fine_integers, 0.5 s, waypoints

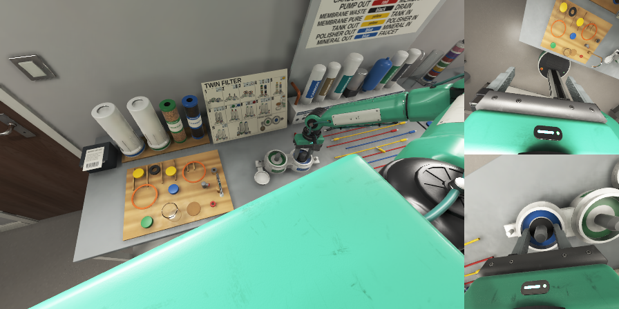R 380 -520 54, -16 6 -99, 37 93 0, 50. L 403 297 549, 0 0 -100, 0 -100 0, 110. Base. Head -25 57. Camera 117 -32 749, 49 -24 -84, -43 -90 0
37999,-52003,5372,-5655,-29169,-442,4958,40293,29670,54942,-31407,-19,24,11000,0,0,0,-4443,9895

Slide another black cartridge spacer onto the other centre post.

38034,-51930,6458,-5655,-29157,-436,5526,40299,29739,54900,-31426,-23,24,11000,7,-6,-1,-4426,9881
